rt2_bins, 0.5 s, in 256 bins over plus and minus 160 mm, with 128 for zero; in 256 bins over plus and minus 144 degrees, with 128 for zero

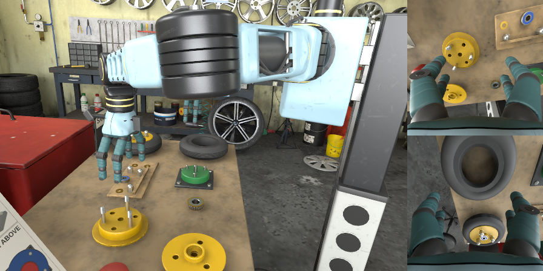R 487 -106 150, 0 -1 -100, -35 94 -1, 112, tips 19 -66 131, 19 66 131, -19 66 131, -19 -66 131. L 408 361 144, 0 -1 -100, 23 -97 1, 98, tips 19 58 132, 19 -56 132, -19 -56 132, -19 56 132. Base. Camera -8 779 426, 42 -84 -34, -89 -46 5

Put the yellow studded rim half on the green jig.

0 122 129 111 128 128 130 0 128 128 128 128 128 128 128 128 128 128 128 128 115 151 95 128 128 131 22 128 128 128 128 128 128 128 128 128 128 128 128 128 128 128
